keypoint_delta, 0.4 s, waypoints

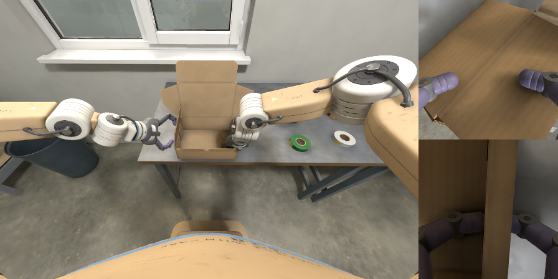R 113 531 369, 0 93 36, 100 -1 2, 4, tips 0 -9 129, 0 11 130. L -142 430 372, 49 68 55, 22 -70 68, 56, tips 0 37 135, 0 -36 136. Base. Head 0 52. Camera 535, 0 79 62, 100 0 0

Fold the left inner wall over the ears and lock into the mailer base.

R498513497507498506498498506t500512491i500477484 L534506524514541451444514505t500497499i500504500 B500500500 E500499
